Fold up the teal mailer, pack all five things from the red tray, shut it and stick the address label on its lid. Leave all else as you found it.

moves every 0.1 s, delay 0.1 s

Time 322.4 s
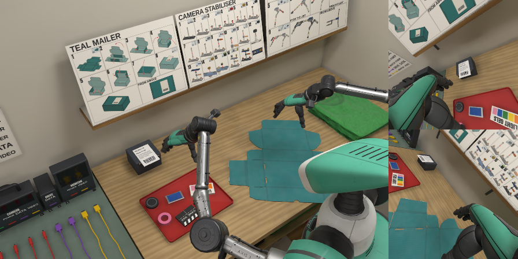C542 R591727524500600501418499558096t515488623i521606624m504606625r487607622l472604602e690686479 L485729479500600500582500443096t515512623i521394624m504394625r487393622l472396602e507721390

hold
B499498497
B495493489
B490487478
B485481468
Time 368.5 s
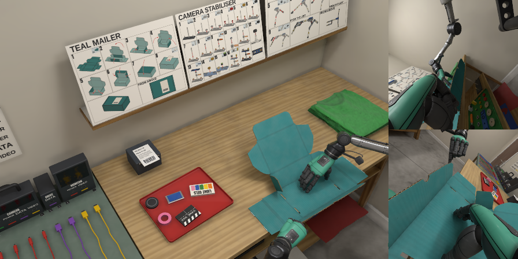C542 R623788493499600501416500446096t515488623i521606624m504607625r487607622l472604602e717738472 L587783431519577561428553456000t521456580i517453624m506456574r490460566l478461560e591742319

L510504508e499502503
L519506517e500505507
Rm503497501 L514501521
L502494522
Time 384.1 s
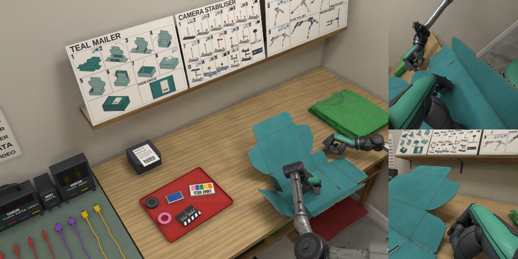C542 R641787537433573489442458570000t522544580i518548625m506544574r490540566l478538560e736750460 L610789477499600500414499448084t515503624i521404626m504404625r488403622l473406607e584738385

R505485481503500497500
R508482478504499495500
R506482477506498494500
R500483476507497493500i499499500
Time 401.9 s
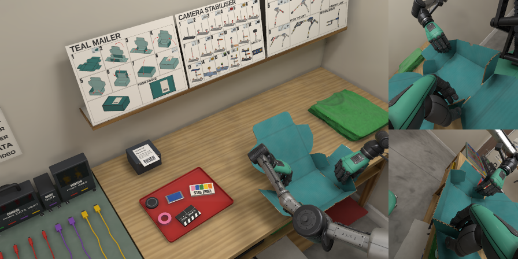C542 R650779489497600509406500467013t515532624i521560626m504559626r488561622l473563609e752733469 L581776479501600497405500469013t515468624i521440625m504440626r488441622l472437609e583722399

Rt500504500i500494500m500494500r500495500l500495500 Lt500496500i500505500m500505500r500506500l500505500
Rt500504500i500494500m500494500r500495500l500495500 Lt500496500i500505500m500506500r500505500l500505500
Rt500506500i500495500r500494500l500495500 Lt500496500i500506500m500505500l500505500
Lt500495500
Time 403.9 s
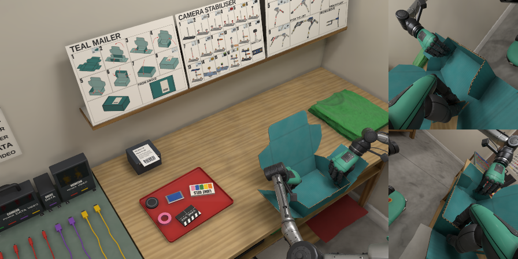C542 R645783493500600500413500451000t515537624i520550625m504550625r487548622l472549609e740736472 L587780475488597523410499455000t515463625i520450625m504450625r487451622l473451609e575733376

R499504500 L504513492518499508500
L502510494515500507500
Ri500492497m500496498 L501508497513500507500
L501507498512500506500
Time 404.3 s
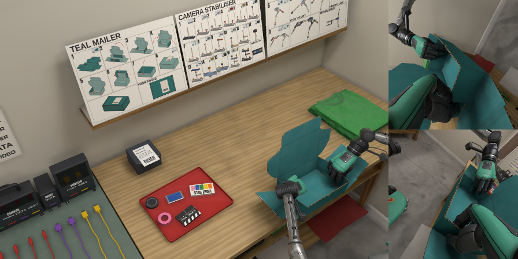C542 R644784493500600500413500450000t515537624i520550625m504550625r487549622l472549609e738736473 L588783473477586545411500454000t515463625i520450625m504450626r487451622l473450609e575738361

L501506498512500506500
L500504498513500506500
L500504498513500506500i500507497r501504498l500501500
L500503498512500507500
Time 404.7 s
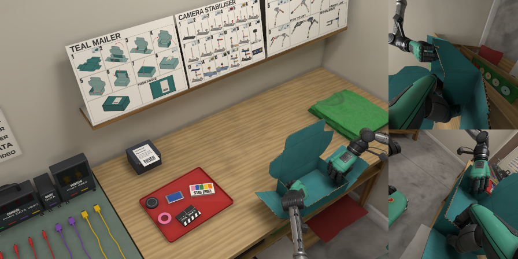C542 R644784493500600500413500450000t515537624i521550625m504550625r487549622l472549609e738736473 L589785472469574560411500454000t515463625i520450625m504449626r487450622l472450610e576740353

L500502499510500505500
hold
hold
hold
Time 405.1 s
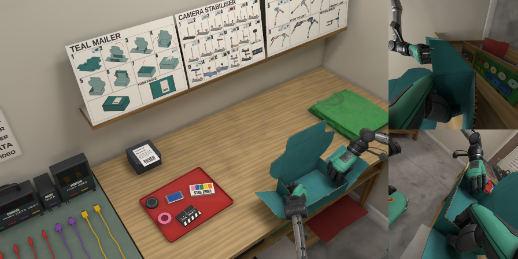C542 R644784493500600500413500450000t515537624i521550625m504550625r487549622l472549609e738736473 L589785472465565568411500454000t515463625i521450625m504449626r487450622l472450610e578741348

Ll502501499
Rr502496498
L499502502
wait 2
Rr500497499
hold
Lt502481493i499505498m500503498
L499503500t501483494i499504498l500500499
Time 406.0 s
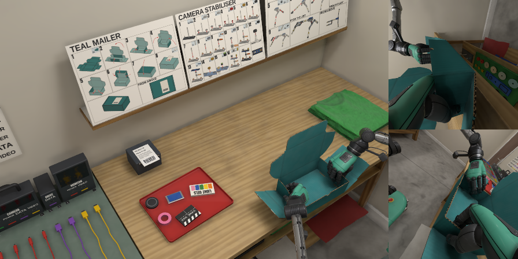C542 R644784493500600500413500450000t515537624i521550625m504550625r487548622l472549609e738736473 L589785473465565568411500454000t515463625i521450625m504449626r487450622l473451609e578741348

L499504500t501485495i499503499
Rm501497499r501496498 L499506500m500502499
L500507500t502487496i500502499l501499500
hold
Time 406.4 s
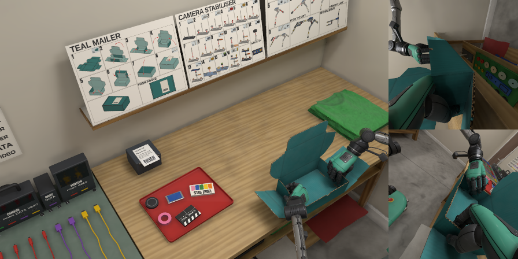C542 R644784493500600500413500450000t515537624i521550625m504550626r487548622l472549609e738736473 L589786472465565568411500454000t515463625i520450626m504449626r487450622l472450608e578741348

hold
Lt502488496l500499500
Li500502499
Rt501513495i499494497r501497499 Lm500502499
Rt500505498i500498499m500499499r500499500 Ll500499500
R501502500t500499500i500501500m500501500r500501500l500501500 Li500501499
Rt500499500i500501500m500502500r500502500l500502500
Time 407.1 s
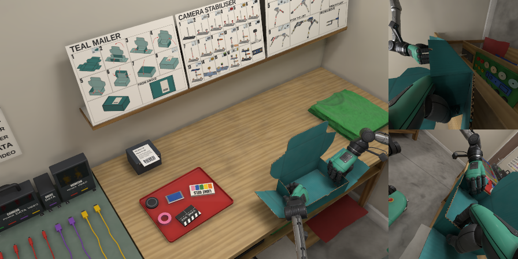C542 R644784493500600500413500450000t515537624i521551625m504550626r488548622l472549609e738736473 L589786472465564568411500454000t514463625i521450625m504449626r487450622l473448609e578741348

R500501500t500498500i500502500m500502500r500503500l500503500
R500500500t500498500i500502500m500503500r500503500l500503500
R499495500t500495500i500508500m500507500r500507500l500507500
R499478501t500490500i500514500m500511499r500514500l500515500
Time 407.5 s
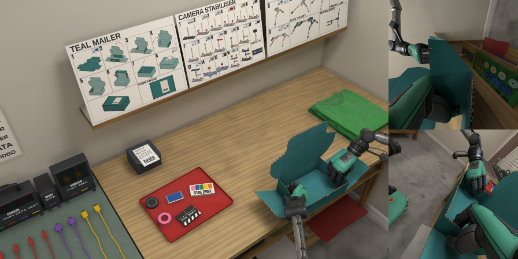C542 R645784493500600500413500450003t515534624i521553625m504552626r487551622l472552609e739736472 L589786472465565568411500454000t514463625i521450625m504449626r487450622l473448609e578741348

R500459502499501500500t500486500i500517500m500516500r500518500l499518500
R505453504499503503500t500483500i500517500m500517500r500519500l500519500
R512458505498506506500t500489500i500512500m500514500l501512500e523485503 Lt503488496l500499500
R522474507497510511500t500496500r500508499l501509500
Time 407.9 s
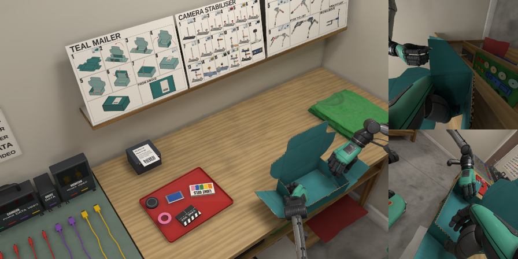C542 R645770493498600499412498452034t515521624i521570625m504568625r487569622l472570609e741733475 L589786472465565568411500454000t514463625i521450625m504449626r487450622l473448609e578741348

R530490510496514516500m500504500
R534500510496515518500
R534503510496515518500r500501500
R533504510496515517500
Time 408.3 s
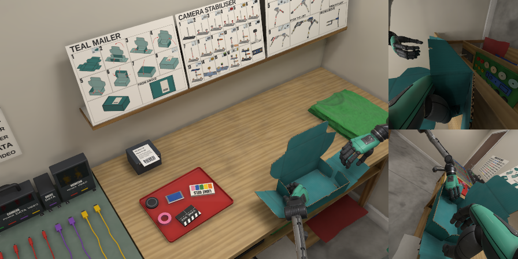C542 R656763497477597497408477469045t515517624i521577625m504577625r487577621l473579609e761728468 L589786473465565568411500454000t515463624i521450625m504449626r487450622l473447609e578741348

R532505510496515517500
R532506510496515517500e533488469
R532506510497515516500
R536508513497515516500
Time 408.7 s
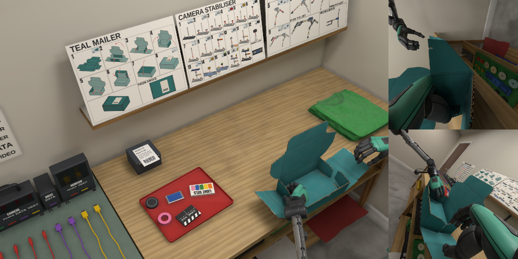C542 R669763500452588500413452491045t515517624i521577625m504577625r487577621l473579609e778722456 L589786473465565568411500454000t515463624i521450625m504449626r487450622l473447609e578741348

R541512516497514515500 Lt504488496m500501499l500499500
R543517520498510511500e500526465
R541521522498505505500
R527517516499502501500
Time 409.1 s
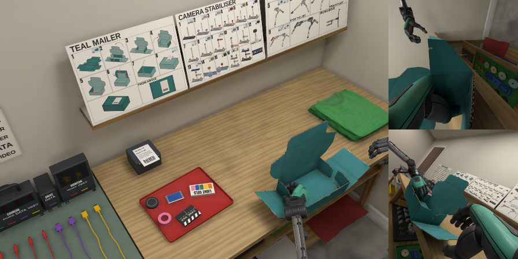C542 R685767507435576508425435508045t515517624i521577625m504577625r487577621l473579609e782731438 L589786472465564568411500454000t515463624i521450625m504449625r487450622l473446609e578741348

R511509507
hold
hold
L499505500
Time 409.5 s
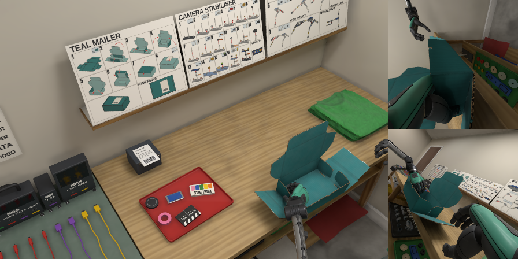C542 R692771511434575508426434510045t515517624i521577625m504577625r487577621l473579609e781733437 L589786473465565568411500454000t515463624i521450625m504449625r487450622l473446609e578741348

hold
hold
R499501501
hold
hold
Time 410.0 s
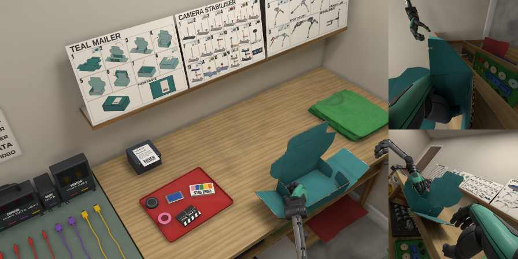C542 R692771511434575508426434510045t515517624i521577625m504577625r487577621l473579609e781733437 L589786473465565568411500454000t515463624i521450625m504449625r487450622l473446609e578741348

R498514501501500505500
R494527500501499510500
R488530498501499510500
R483525496501499507500
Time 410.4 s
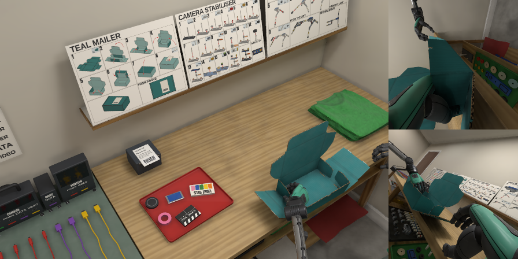C542 R691778511428569508432427509045t515517624i521577625m504577625r487577621l473579609e777740436 L589786473465565568411500454000t515463624i521450625m504449625r487450622l473446609e578741348

R478518494501499503500e485513502
R474509494500498500500e490506505
R475495498500495499500e494500513
R477482503500491498500
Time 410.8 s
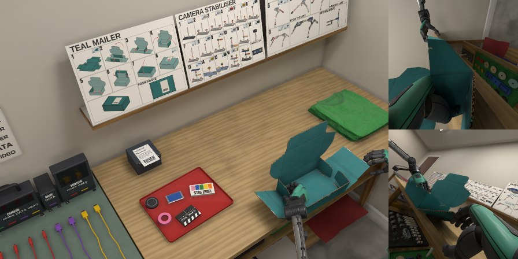C542 R681784508425565507435424506045t515517624i521577625m504577625r487577621l473579609e769747436 L589786473465564568411500454000t515463624i521450625m504449625r487450622l473446609e578741348

R478478507500487497500
R477478510500486497500
R475481509500485498500
R473483506500485499500
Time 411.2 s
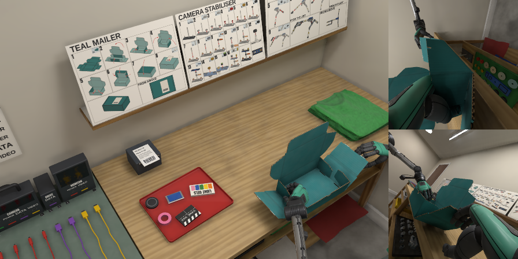C542 R671775511427568493432427493045t515517624i521577625m504577625r487577621l473579609e765744448 L589786472465565568411500454000t516463624i521450625m504449625r487451622l473446609e578741348

R471485503500486500500
R471487499500487502500
R471491493499489502500
R471494489499491502500
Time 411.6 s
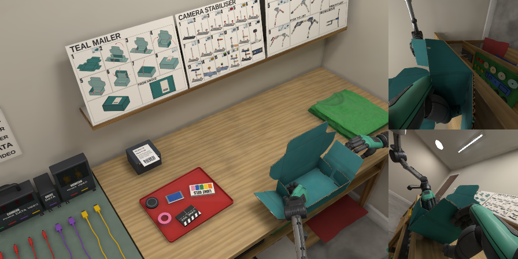C542 R659769510429567477436426480045t515517624i521577625m504577625r487577621l473579609e753744460 L589786472465565568411500454000t516463624i521450626m504449625r487451622l473446609e578741348

R471497487499492503500e478502508
R472499487499492503500
R475501489499493503500
R478504490498494503500
